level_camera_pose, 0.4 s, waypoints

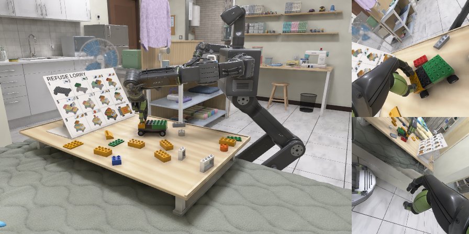R 124 248 1796, 0 100 0, -64 0 -77, 31, tips 15 24 125, 23 70 126, 6 70 125, -10 40 67, -22 39 60. L -153 348 1115, -2 100 2, -8 2 -100, 26, tips 15 -27 124, 23 -67 125, 6 -69 125, -10 -40 66, -21 -39 60. Base. Camera 529, 0 29 96, 100 0 0
R531562699500600500436500423031t500500500i500500500m500500500r500500500l500500500 L462587529498600502492502400026t500500500i500500500m500500500r500500500l500500500 B500500500

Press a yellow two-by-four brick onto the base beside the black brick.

Rt500499500i500499500 L462590528499600501492501400039t499508500i501492501m501498501
